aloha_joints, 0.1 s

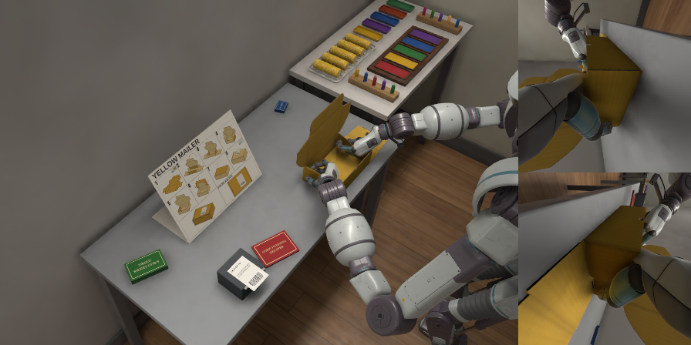R joints 29 50 -31 116 25 -29 -53, 679 -240 35, 84 -20 -49, 18 98 -10, 0, tips 22 48 152, 31 66 155, 6 64 153. L joints 45 30 -42 106 52 -38 -77, 714 -16 44, 78 -18 -60, 16 98 -9, 24, tips 22 -38 152, 30 -83 154, 6 -80 154. Torso joints 484. Base. Camera 242 1212 1528, 33 -57 -75, -87 -50 0
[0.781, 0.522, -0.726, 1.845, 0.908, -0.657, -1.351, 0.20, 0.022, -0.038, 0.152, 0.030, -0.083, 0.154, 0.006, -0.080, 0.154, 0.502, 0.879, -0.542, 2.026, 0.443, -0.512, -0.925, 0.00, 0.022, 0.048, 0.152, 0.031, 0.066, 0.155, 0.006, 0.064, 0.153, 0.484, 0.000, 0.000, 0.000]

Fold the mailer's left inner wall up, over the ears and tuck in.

[0.782, 0.521, -0.727, 1.842, 0.909, -0.658, -1.352, 0.06, 0.023, -0.050, 0.149, 0.030, -0.073, 0.152, 0.006, -0.077, 0.153, 0.495, 0.875, -0.540, 2.022, 0.431, -0.499, -0.930, 0.00, 0.025, 0.076, 0.140, 0.029, 0.047, 0.146, 0.006, 0.059, 0.150, 0.484, 0.000, 0.000, 0.000]
